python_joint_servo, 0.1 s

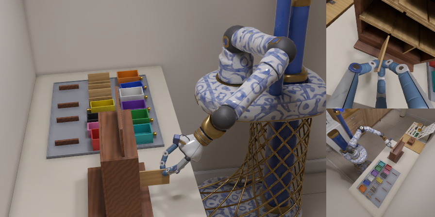R joints -107 73 -62 83 22 30 159, 413 526 910, 73 5 -68, -2 -100 -9, 0, tips 0 -11 146, 6 3 146, -4 5 143. Torso joints 557. Base. Camera 543 1784 1871, -9 -86 -50, -99 12 -3
arm.servo_j([-1.868, 1.271, -1.081, 1.454, 0.388, 0.529, 2.772])
arm.gripper.move(0.000)
arm.move_thumb(0.000, -0.011, 0.146)
arm.move_index(0.006, 0.003, 0.146)
arm.move_middle(-0.004, 0.005, 0.143)
torso.move(0.557)
base.move(0.000, 0.000, 0.000)

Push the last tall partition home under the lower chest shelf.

arm.servo_j([-1.860, 1.276, -1.083, 1.452, 0.392, 0.518, 2.771])
arm.gripper.move(0.017)
arm.move_thumb(-0.002, 0.012, 0.132)
arm.move_index(-0.013, -0.017, 0.128)
arm.move_middle(0.014, -0.008, 0.127)
